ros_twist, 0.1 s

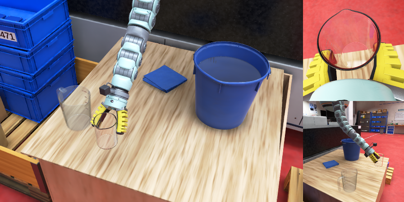R 517 292 740, 52 56 -65, 73 -68 0, 60. Camera 668 974 1444, -30 -70 -65, -93 38 2

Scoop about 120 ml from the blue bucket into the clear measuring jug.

twist: {linear: {x: -0.011, y: 0.004, z: 0.062}, angular: {x: 0.00, y: 0.00, z: 0.00}}
gripper: {position: 0.051}
